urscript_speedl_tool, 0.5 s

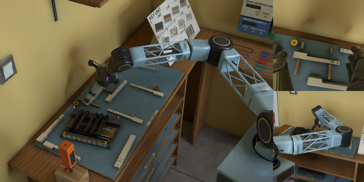R -207 1156 1323, -52 81 27, 35 -9 93, 152, tips 0 -105 168, 30 103 170, 0 103 171, -30 103 170. Camera 1223, 0 67 75, 100 0 0

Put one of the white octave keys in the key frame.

speedl(in_tool([0.000, 0.001, 0.003, -0.01, -0.01, 0.00]), a=5)
rq_move(0)
set_thumb([0.000, 0.000, 0.000])
set_index([0.000, 0.000, 0.000])
set_middle([0.000, 0.000, 0.000])
set_ring([0.000, 0.000, 0.000])
